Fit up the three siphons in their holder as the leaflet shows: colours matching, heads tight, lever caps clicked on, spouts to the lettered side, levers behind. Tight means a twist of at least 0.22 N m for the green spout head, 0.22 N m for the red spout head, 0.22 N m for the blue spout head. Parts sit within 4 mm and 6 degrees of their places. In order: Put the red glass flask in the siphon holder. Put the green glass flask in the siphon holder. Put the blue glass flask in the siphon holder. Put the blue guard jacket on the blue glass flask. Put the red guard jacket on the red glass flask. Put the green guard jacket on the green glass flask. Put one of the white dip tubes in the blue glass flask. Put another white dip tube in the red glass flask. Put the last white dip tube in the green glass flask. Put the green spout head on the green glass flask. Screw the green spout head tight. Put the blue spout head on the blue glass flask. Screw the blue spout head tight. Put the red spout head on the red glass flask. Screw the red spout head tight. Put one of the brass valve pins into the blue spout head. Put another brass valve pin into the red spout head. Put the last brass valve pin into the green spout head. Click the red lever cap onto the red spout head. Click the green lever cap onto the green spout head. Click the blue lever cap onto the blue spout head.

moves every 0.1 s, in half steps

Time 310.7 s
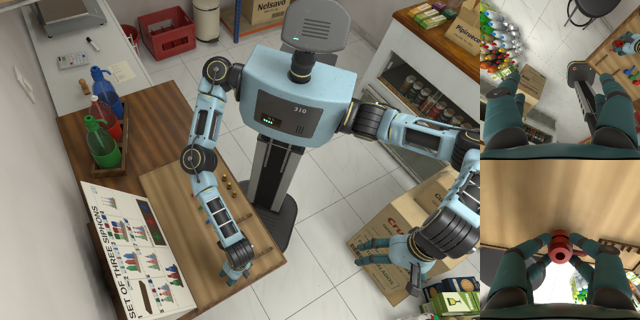C557 R515778317500600500572500569024t518480631i519521631m481519631r481481631e481708384 L599679300500600500406500533112t519566631i519434631m481434631r481566631e647641357

Rt500505500i500496500m500495500r500505500
Rt500505500i500496500m500495500r500505500
R498498502t500501500i500496500m500498500r500505500
Ri500496500m500501500r500505500
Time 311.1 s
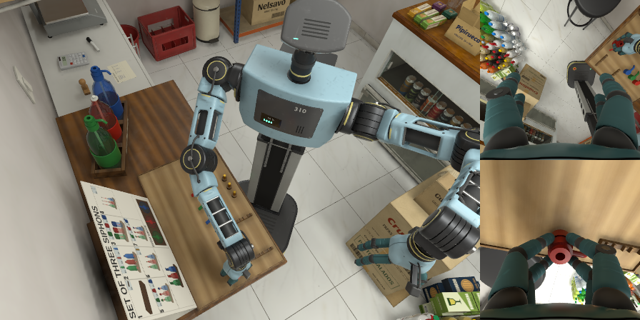C557 R515778317500600500572500569015t518484631i519516631m481516631r481486631e481708384 L599679300500600500406500533112t519566631i519434631m481434631r481566631e647641357

Ri500496500r500501500
Rt500506498i500493498m500491497r500508497
Rt500517493i500477489m500474488r500524488
Rt500522489i500469482m500467482r500532481
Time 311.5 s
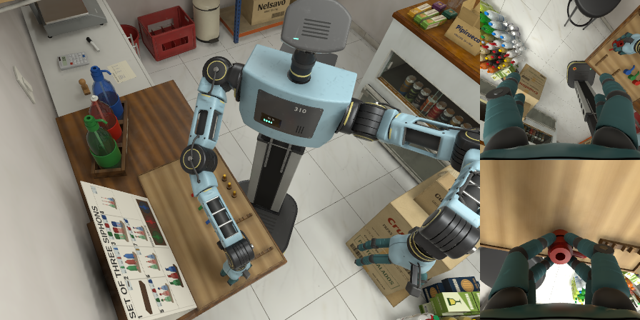C557 R515778316500600500572500569010t519487630i519514631m481513631r481488631e481708384 L599679300500600500406500533112t519566631i519434631m481434631r481566631e647641357

Rm500470483
Rt499519490
Rt499518491
R495490507500498500500i500470482
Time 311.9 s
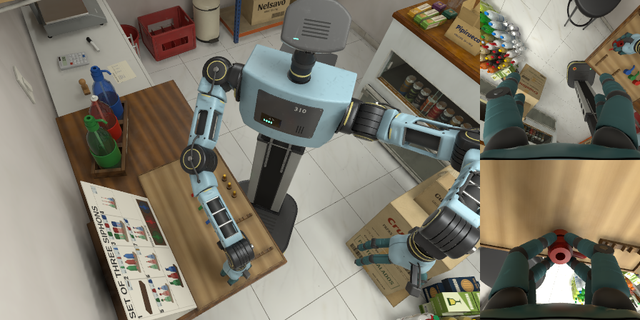C557 R515778317500600500572500569009t520488630i519514631m481512630r481489631e481708384 L599679300500600500406500533112t519566631i519434631m481434631r481566631e647641357

R490474514
R472458530500492500500
R448450554500486500500
R425446576500480500500t499520489i500466478m500468480r500533478
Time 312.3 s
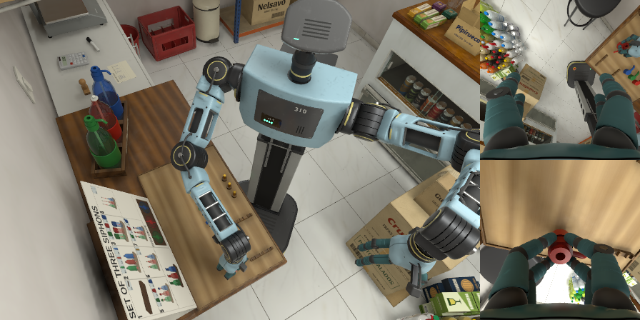C557 R510772321500600499569501573009t520488630i519514631m481512630r481489631e473708387 L599679300500600501406500533112t519566631i519434631m481434631r481566631e647641357

R413442592502474500500t499523487i500463474m500465476r500536474
R407438597502470500500t498525485i500460470m500462472r500539470
R408438599502468500500
R408436599502464500500t499525485i500461472r500538471
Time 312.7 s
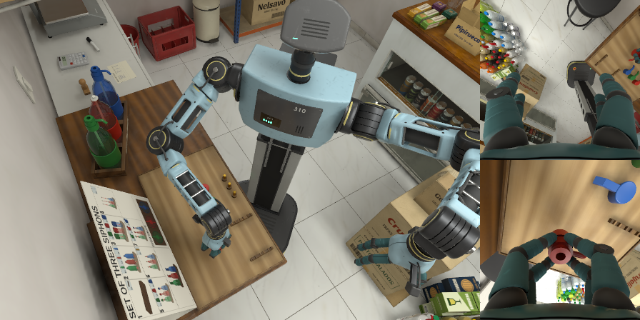C557 R495762336500600498556501583009t520489629i519514631m481512630r481489630e453707398 L598679300500600501406500533112t519566631i519434631m481434631r481566631e647641357

R408436599504460501500
R408434599504456501500
R408434599504452501500
R408434599502448500500
